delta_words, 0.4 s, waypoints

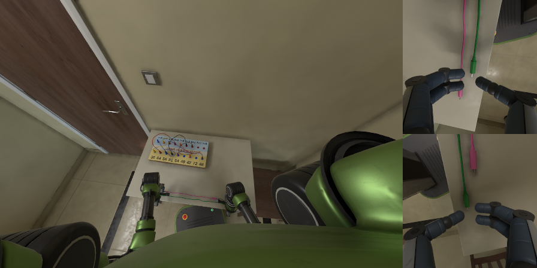R 167 962 88, 2 99 14, 13 -14 98, 17, tips 0 -17 129, 12 16 131, -12 16 131. L -268 963 141, 2 99 14, -13 14 -98, 17, tips 0 18 129, 12 -17 131, -12 -16 131. Base. Camera 1002, 0 84 54, 100 0 0

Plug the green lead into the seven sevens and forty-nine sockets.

R left 6 down 10 tipnear 3 tipleft 1t500500500i500501500m500500500 L right 6 down 9 near 1 tipnear 3 ccw 1 open 1t500500500i500500500m500500500
